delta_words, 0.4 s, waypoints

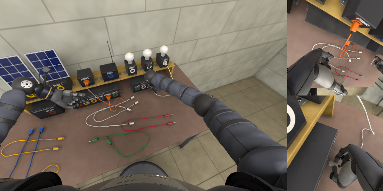R 54 628 542, -40 89 22, 90 34 27, 1, tips 18 35 106, 20 56 108, 7 45 63, -10 43 56, -22 41 51. L -304 470 333, 97 26 -1, 25 -94 -24, 71, tips 15 12 123, 15 -104 124, 6 -44 74, -10 -40 66, -21 -39 60. Base. Head 0 53. Camera 656, 0 80 61, 100 0 0

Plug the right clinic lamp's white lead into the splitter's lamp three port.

R left 8 up 2 away 13 tipaway 0 close 1t503517490i502484490m500500500r500500500l501500501 L right 0 open 1t500500500i500498500m500500500r500500500l500500500 B500500500
